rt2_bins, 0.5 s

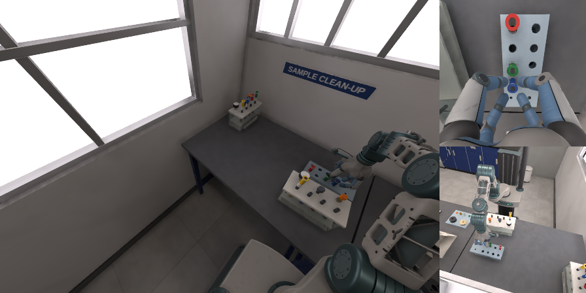R 640 14 93, 0 0 -100, 69 -73 0, 32, tips 0 -25 157, 26 0 158, 0 25 158, -25 0 157. Base. Camera -2 215 733, 49 44 -76, 67 -74 0

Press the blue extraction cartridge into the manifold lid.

0 128 128 113 127 127 130 204 128 128 128 128 128 128 128 128 128 128 128 128 128 128 128
